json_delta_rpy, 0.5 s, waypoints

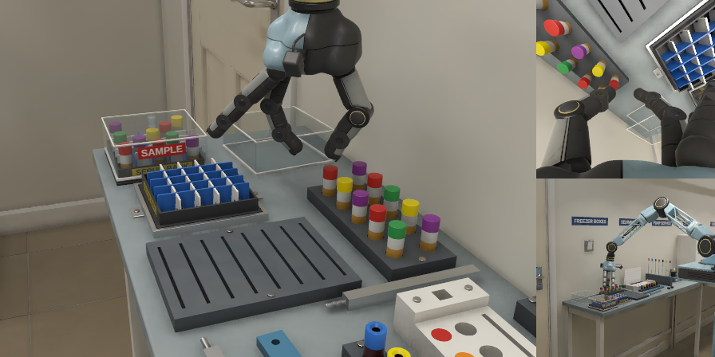R 790 128 93, 8 9 -99, -72 69 0, 30, tips 0 -29 176, 30 125 157, 0 24 178, -30 124 157. Camera 439 -536 370, 36 84 -41, 92 -39 1

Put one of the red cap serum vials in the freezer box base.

{"arm": {"position": {"x": 20.6, "y": -13.4, "z": -0.3}, "rotation": {"roll": 0.6, "pitch": -0.6, "yaw": -3.6}, "grip": 0.18, "thumb": {"thumb_x": 0.0, "thumb_y": 2.4, "thumb_z": -0.5}, "index": {"index_x": 0.0, "index_y": -1.0, "index_z": 0.0}, "middle": {"middle_x": 0.0, "middle_y": 0.5, "middle_z": -0.2}, "ring": {"ring_x": 0.0, "ring_y": 1.1, "ring_z": -0.1}}}
